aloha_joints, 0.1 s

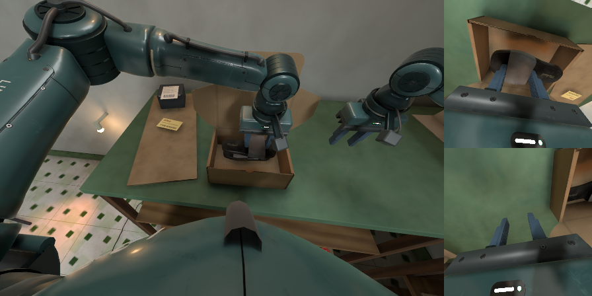R joints 87 66 -81 113 83 -89 47, 453 -300 162, 20 0 -98, 1 100 0, 40. L joints 105 4 -102 93 93 -78 88, 432 -64 152, 21 0 -98, 2 100 1, 46. Torso joints 409. Base. Head 5 48. Camera 108 7 485, 67 6 -74, 9 -100 0
[1.831, 0.063, -1.778, 1.622, 1.615, -1.368, 1.531, 0.42, 1.526, 1.153, -1.411, 1.979, 1.447, -1.550, 0.828, 0.36, 0.409, 0.000, 0.000, 0.000, 0.088, 0.839]

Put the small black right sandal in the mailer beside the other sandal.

[1.824, 0.036, -1.773, 1.601, 1.609, -1.367, 1.538, 0.37, 1.526, 1.152, -1.411, 1.980, 1.447, -1.550, 0.829, 0.36, 0.409, 0.000, 0.000, 0.000, 0.088, 0.839]
